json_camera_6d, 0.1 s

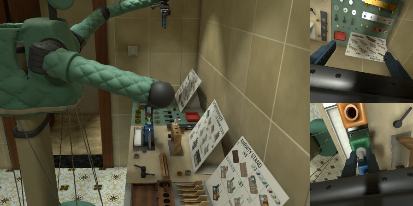R -37 81 1692, -1 93 36, 100 -1 4, 22. L 68 -569 1998, -1 94 35, -4 -35 94, 110. Base. Camera 835, 1 -94 -35
{"right": {"position": [-0.037, 0.081, 1.692], "rotation": [-0.043, -0.356, 0.933, 0.999, -0.006, 0.044], "gripper": 0.022}, "left": {"position": [0.068, -0.569, 1.998], "rotation": [-0.999, 0.003, -0.044, -0.042, -0.352, 0.935], "gripper": 0.110}, "base": [0.000, 0.000, 0.000]}

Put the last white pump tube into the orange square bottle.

{"right": {"position": [-0.037, 0.073, 1.689], "rotation": [-0.042, -0.357, 0.933, 0.999, -0.006, 0.043], "gripper": 0.022}, "left": {"position": [0.068, -0.570, 1.998], "rotation": [-0.999, 0.003, -0.044, -0.042, -0.351, 0.935], "gripper": 0.110}, "base": [0.000, 0.000, 0.000]}
